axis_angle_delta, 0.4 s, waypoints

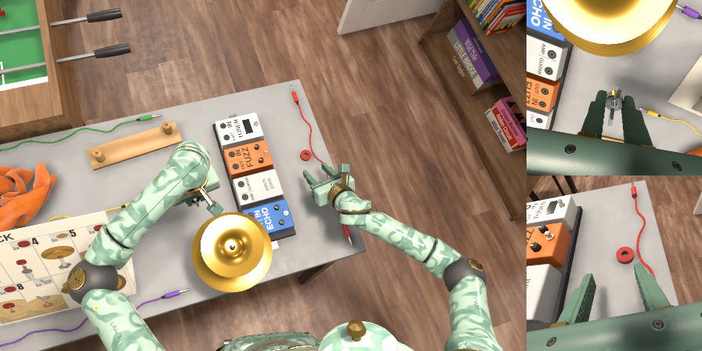R 612 -110 72, 78 27 -57, 33 -94 1, 50. L 503 228 210, 0 1 -100, -36 93 0, 21. Base. Camera 167 177 1204, 36 -11 -93, -9 -99 8

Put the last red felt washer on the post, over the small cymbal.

right position: 5.3 -0.1 -0.5; rotation: -0.09 0.20 -0.98 0.7
left position: 0.1 0.0 -0.1; rotation: -0.55 0.84 0.03 0.1; gripper: 0.0
base: 0.0 0.0 0.0
